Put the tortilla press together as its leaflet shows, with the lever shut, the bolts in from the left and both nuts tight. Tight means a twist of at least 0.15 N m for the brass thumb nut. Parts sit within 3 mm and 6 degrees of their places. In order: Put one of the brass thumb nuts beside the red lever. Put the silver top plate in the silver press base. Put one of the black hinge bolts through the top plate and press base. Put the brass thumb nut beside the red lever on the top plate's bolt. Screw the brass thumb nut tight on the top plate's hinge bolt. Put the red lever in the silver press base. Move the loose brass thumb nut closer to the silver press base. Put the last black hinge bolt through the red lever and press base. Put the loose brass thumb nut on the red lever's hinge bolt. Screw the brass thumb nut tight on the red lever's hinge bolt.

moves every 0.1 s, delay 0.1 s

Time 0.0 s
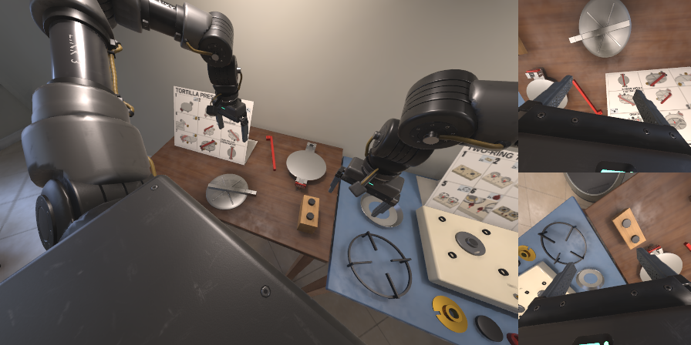C552 R565608308500600500421500562110e606521267 L475604377500600500421500562110e425506353

hold
R500497500 L500497500
R500491500e500491500 L500491500e500491500
R500483499e500483500 L500483499e500483500
R500477499e500478500 L500477499e500478499
R500474499e500477499 L500474499e499477498
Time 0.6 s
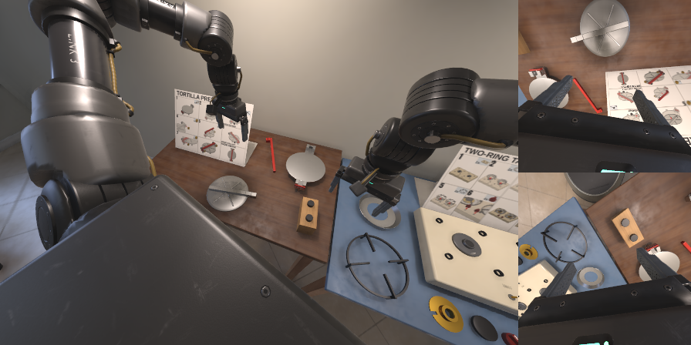C552 R565607308500600500421500562110e606522266 L475603376500600500421500562110e425507352

R500476500e500478499 L500476500e500478499
R500480500e500480500 L500480500e500480500
R500482500e500481501 L500482500e500481501
R500480500e500479500 L501480500e500479501
R500482500e500481501 L500482500e501481501
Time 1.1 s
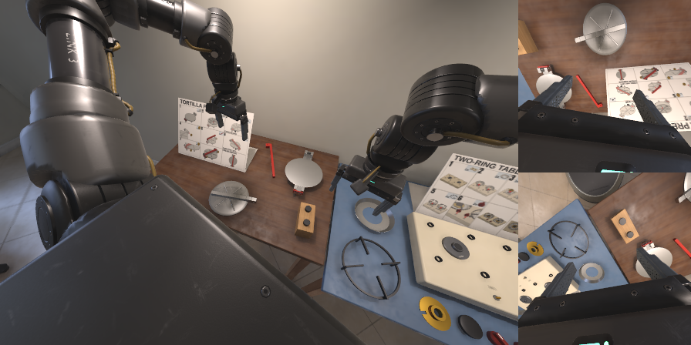C552 R565606308500600500421500562110e606522266 L475602376500600500421500562110e425507352

R500488500e500486501 L500487499e501485502
hold
hold
hold
hold
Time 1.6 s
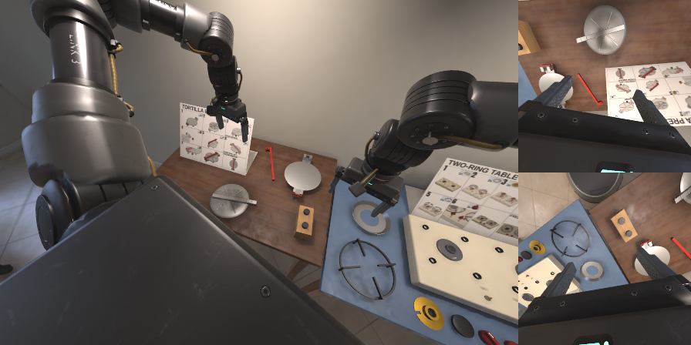C552 R565608308500600500421500562110e606522267 L475604376500600500421500562110e425506353

L500499500
hold
R500499499 L499499500
L497498501500501500500
L494497503501501499500
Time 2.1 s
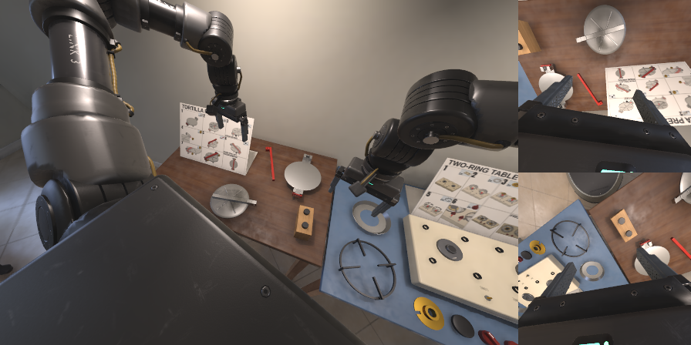C552 R565607308500600500421500562110e606521267 L475603377500600500421500562110e425506353

L491496504501502499500
L489496504501503499500e489496494
L487495504502503499500e487496493
L485494505502504498500e484498492
L482494505502504498500e480499490
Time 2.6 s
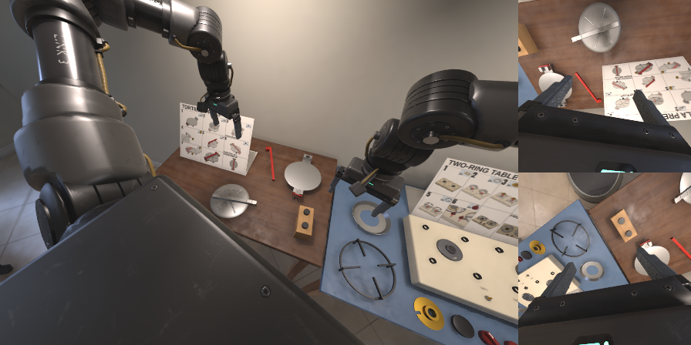C552 R565608308500600500421500562110e606521267 L469601379502600502424500565110e419505350

L480494505502505498500e478500489
L479495504503506497500e476502488
L479496504503507497500e475503487
L478497502502508497500e474505487
L479499501502508496500e473507486
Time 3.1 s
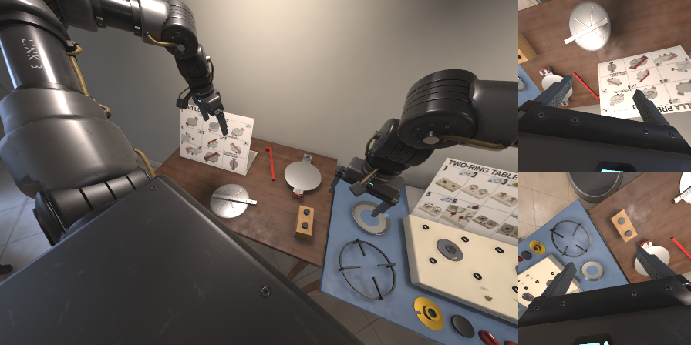C552 R565607308500600500421500562110e607521267 L458598381509599506432501574110e407506344

L481501500503509495500e472511486
L483504498503511495500e472515486
L485506497503512494500e474518487
L489509496502513494500
L493511494503515494500
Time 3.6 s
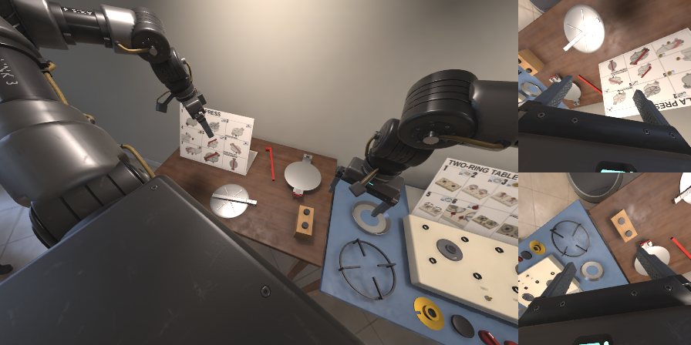C552 R565607308500600500421500562110e607522267 L449600381520598508449504586110e392513336

L498513493504516493500
L504514493504517492500e482529493
L509515492504519492500e485531496
L514516491505520492500e489533499
L521516491506522491500e493534502
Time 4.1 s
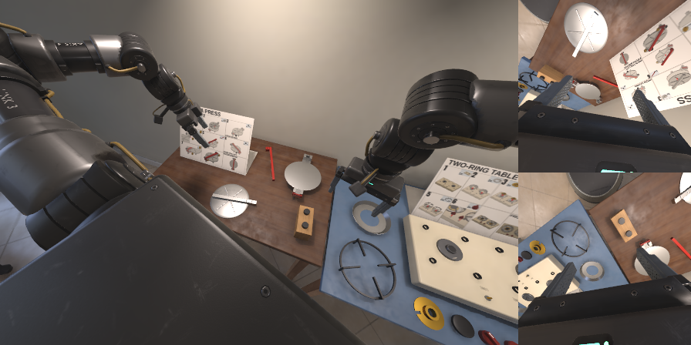C552 R565607308500600500421500562110e607521267 L450608377537593506480502598110e381528332

L527515490507523491500e497535505
L532513490509525491500e502535508
L536509490510526491500e506531511
L540507489511527491500
L542505488512527491500
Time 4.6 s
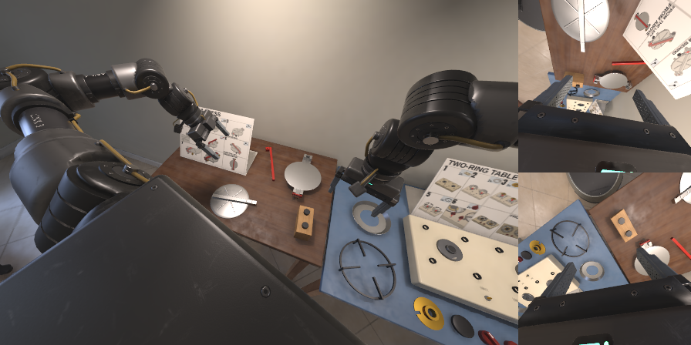C552 R565608308500600500421500562110e607521267 L467615372553585498526486596110e380546335

L544501488513528492500e517523518
L544498488514528492500e520515520
L544495488516529492500e523509521
L542493487516529493500e525506521
L540492485517529494500e527503521
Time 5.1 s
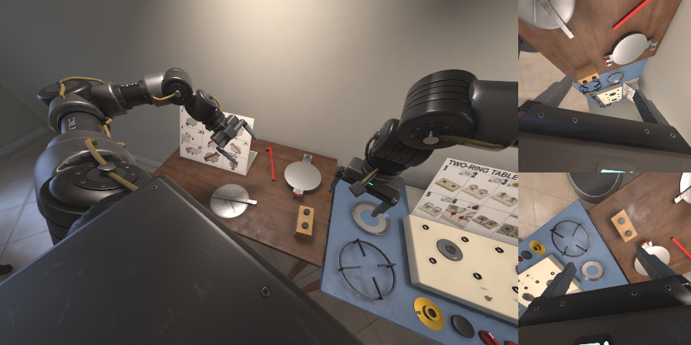C552 R565607308500600500421500562110e607521267 L491615365562578489566457562110e390557345

L537492484517528495500e528500520
L534492482516528497500e531494521
L529492481516528498500e531488520
L524493481516528500500e531484517
L519495480515527501500e531482517
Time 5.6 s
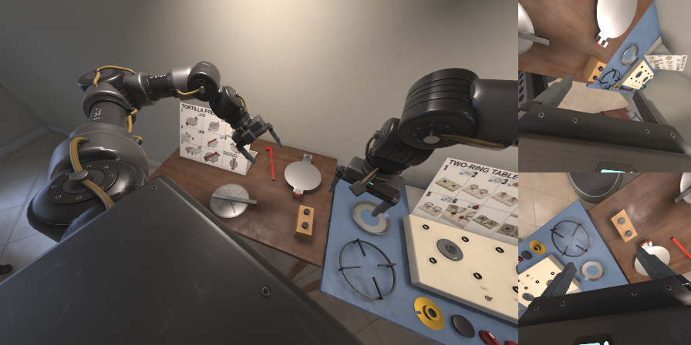C552 R565607308500600500421500562110e606522267 L509611356558579480581441504110e406555356

L514496481514526503500e531480514
L509498484513525505500e530477513
L504498487513524506500e531475509
L500496490512522506500e526473506
L497497492512520507500e525472504
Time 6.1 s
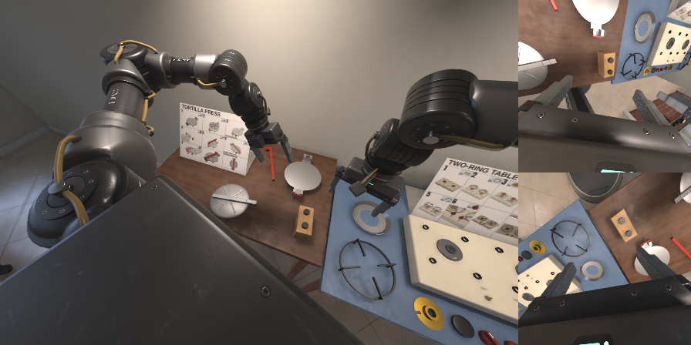C552 R565607308500600500421500562110e606521267 L514609347541588478574453452110e423544363

L495497495511519507500e523473502
L493496498510517507500e520474500
L492496501510514507500e516475499
L492496503509512506500e516477497
L493495503507511506500e513479497
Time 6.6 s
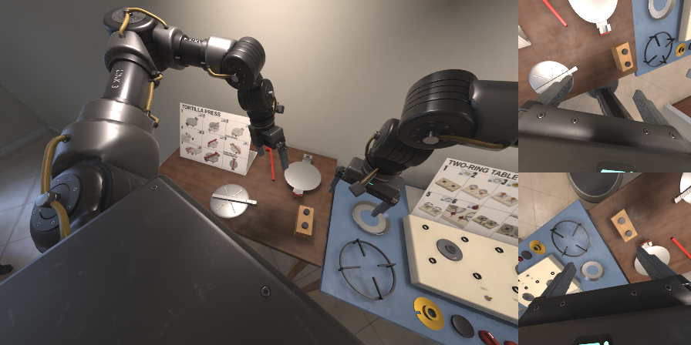C552 R565608308500600500421500562110e606521267 L511607346523596486559475423110e434530364

L493495503506509505500e510484497
L494496503506507504500e509486497
L495497503505506504500e508489498
L496497502503504503500e505491498
L498498501e503494498
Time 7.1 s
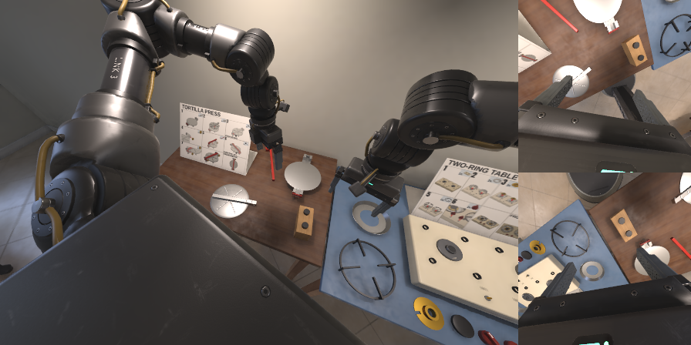C552 R565608308500600500421500562110e606521267 L508605348513599493548488413110e440521363

L499499501501501501500
hold
L500500500500500500500
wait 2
B500500502
B500500506
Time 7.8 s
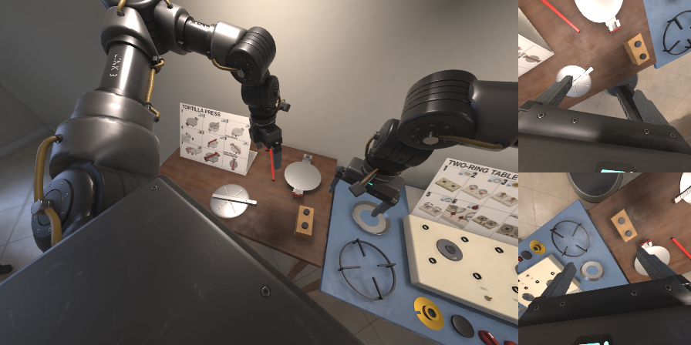C552 R565608308500600500421500562110e606522267 L507605348512599494547489412110e441519362

B500500512
B500500519
B500500525
L498500500 B500500529
B500500535
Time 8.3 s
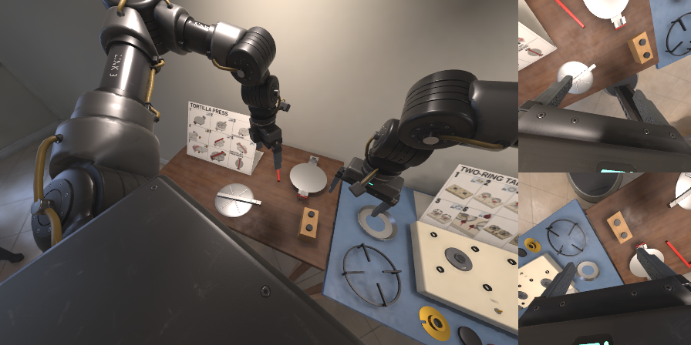C552 R565608308500600500421500562110e606522267 L507605348512599494547489412110e441519362

R499500500 B500500540
B500500546
L499500500 B500500550
B500500554
B500500559
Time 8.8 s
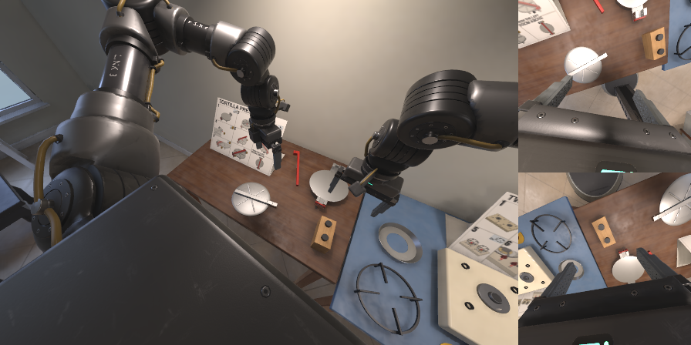C552 R564608308500600500421500562110e606522267 L507605348512599494547489412110e440519362

B500500563
B500500567
R499499500 B500500570
B500500574
B500500576
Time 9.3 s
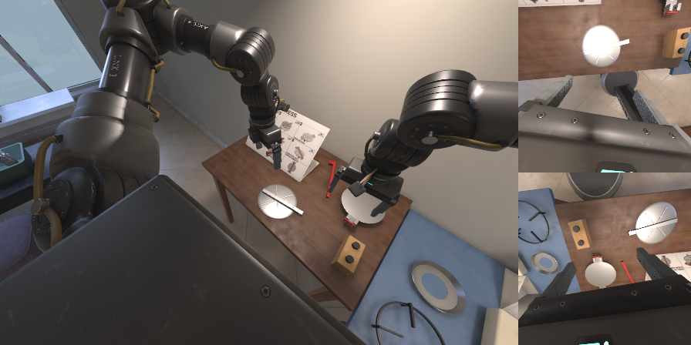C552 R564608308500600500421500562110e606522267 L507605348512599494547489412110e440519362

B500500578
L499500499 B500500581
B500500583
L499499499 B500500584
B500500586
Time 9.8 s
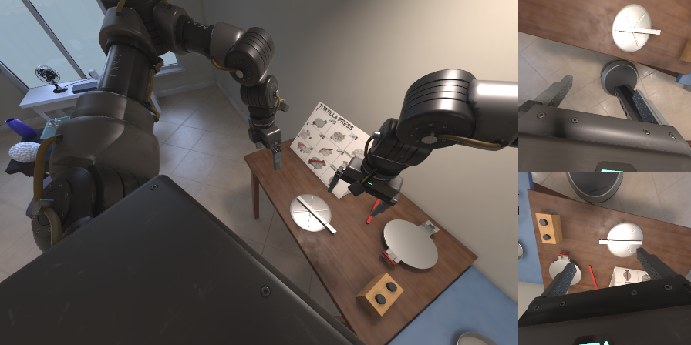C552 R564608308500600500421500562110e606521267 L507605348512599494547489412110e440519362

B500500586
B500500587
B500500585
B500500584
R500500499 B500500583
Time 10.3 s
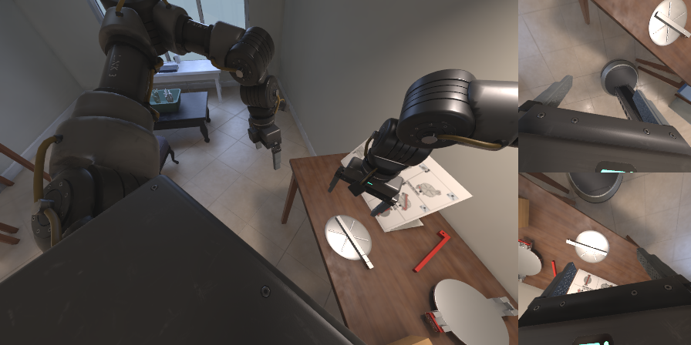C552 R564608308500600500421500562110e606521267 L507605348512599494547489412110e440519362

B500500582
B500500582
B500500579
B500500576
B500500572
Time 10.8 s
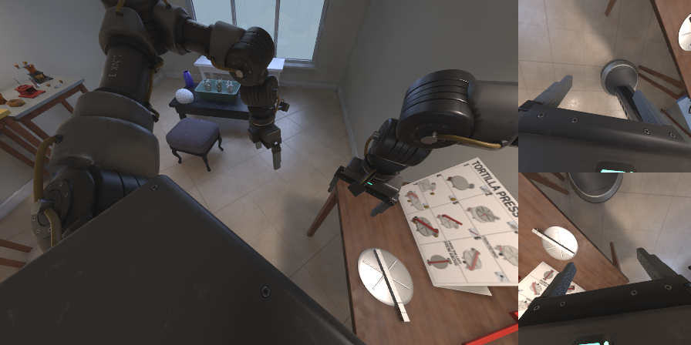C552 R564608308500600500421500562110e606522267 L507605348512599494547489412110e440519362

B500500570
L501500499 B500500565
B500500561
B500500558
B500500554
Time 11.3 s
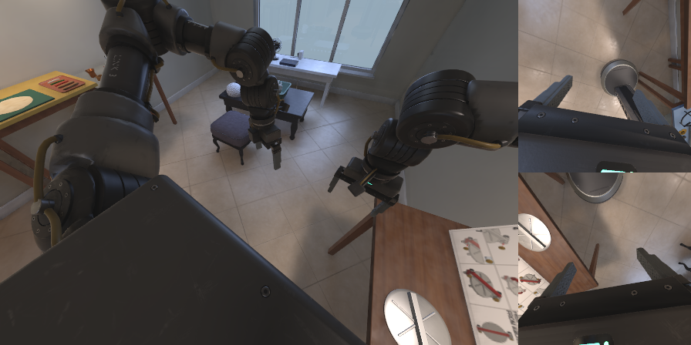C552 R564608308500600500421500562110e606522267 L507605348512599494547489412110e440519362

B500500548
R501500499 B500500544
B500500540
B500500533
B500500528
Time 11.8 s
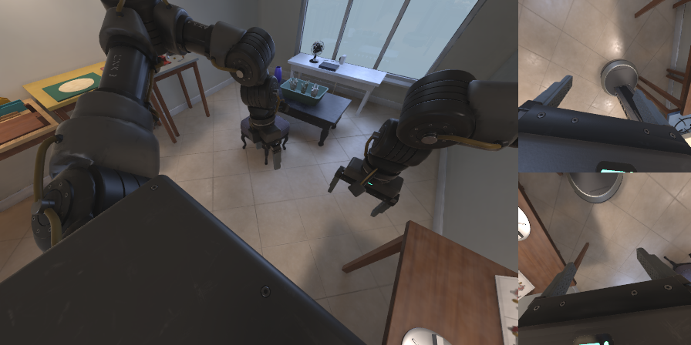C552 R565608308500600500421500562110e606522267 L507605348512599494547489412110e440519362

L502499500 B500500522
R501500499 B500500517
L502500499 B500500511
L501500499 B500500505
B501500499
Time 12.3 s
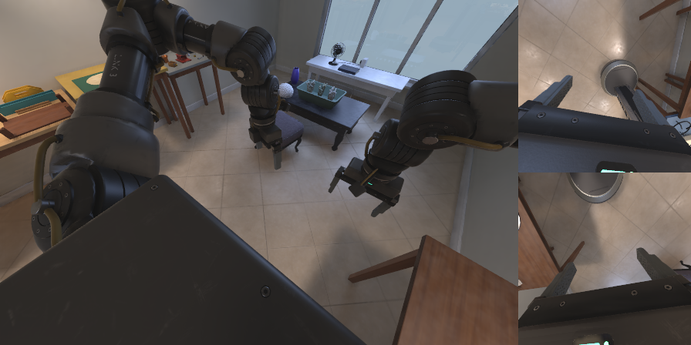C552 R565608308500600500421500562110e607522267 L507605348512599494547489412110e441519362

B502500494
B505500487
R501500500 B507500481
B509500475
R503500500 B511500469
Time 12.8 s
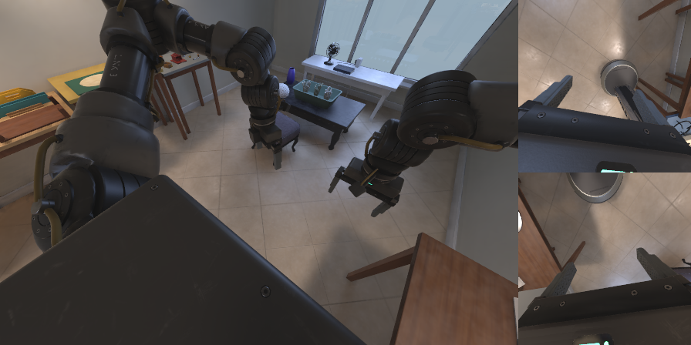C552 R565608308500600500421500562110e607522267 L508605348513599494547489412110e441519362

L502500500 B514500464
R501500499 B516500458
B518499453
B520499448
L502500499 B521499444
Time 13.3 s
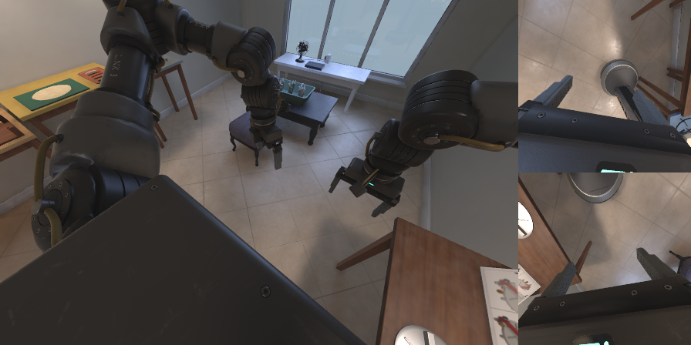C552 R565608308500600500421500562110e607522267 L508605348512599494547489412110e441519362

B523499441
R501500499 B525499436
B526498431
B527498427
B529498425
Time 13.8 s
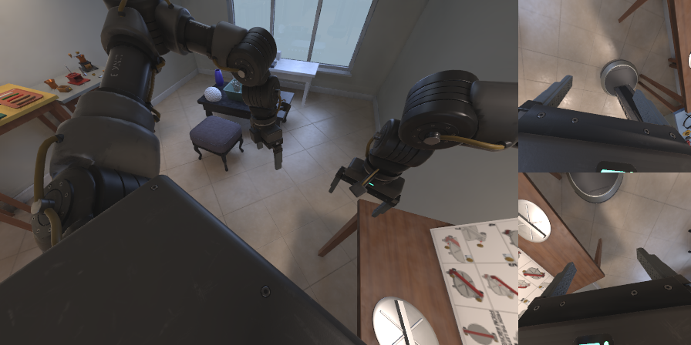C552 R565608308500600500421500562110e607522266 L508605348512599494547489412110e442519362

B530498424
R501500499 B531498421
B531498419
B531497417
L501499499500501500500 B532497417
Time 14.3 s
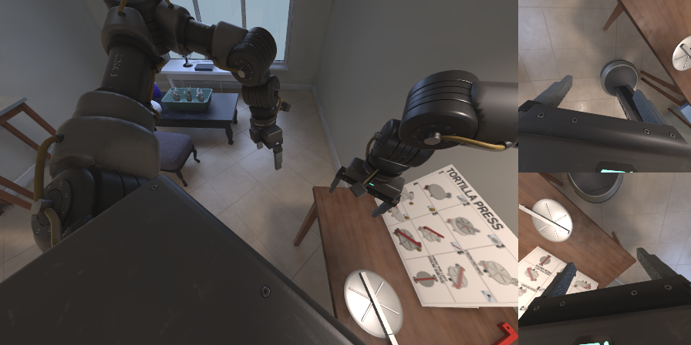C552 R565608307500600500421500562110e607522266 L508605348512599494547489412110e442519362

L501499498 B533497415
B533497416
B533497416
B533497416
B531497418
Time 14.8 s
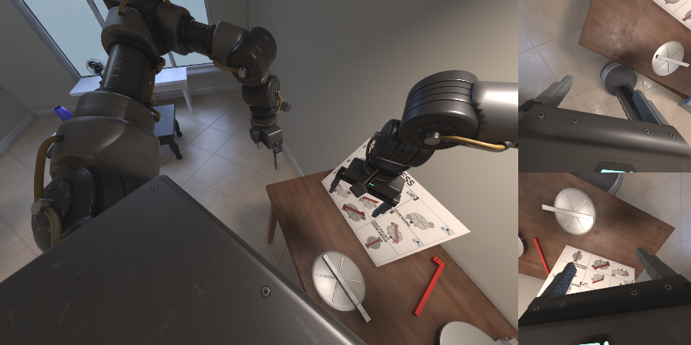C552 R565608307500600500421500562110e607522266 L508605348512599494546489412110e442519362

R500499498 B531497419
B531497422
B530497424
B529497425
B527498430
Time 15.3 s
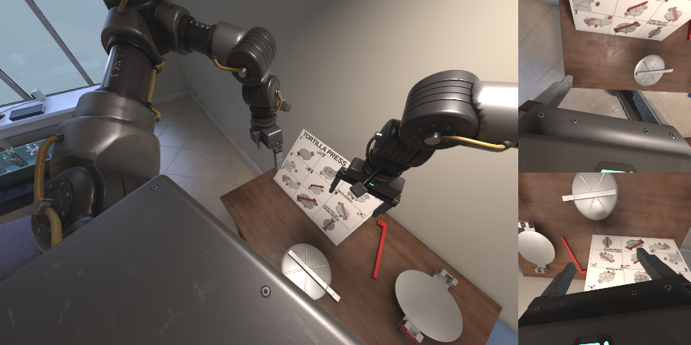C552 R565608307500600500421500562110e607522267 L508605348512599494546489412110e442519362

B527498433
B525498435
L499499499 B523498439
B522498443
B521498447
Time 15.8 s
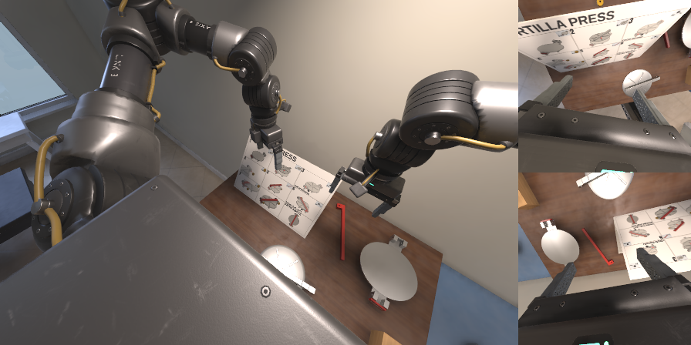C552 R565608307500600500421500562110e607522266 L508605348512599494546489412110e441519362

B518498453
B516498457
B514499462
R498499499 B512499468
L498500499 B510499472
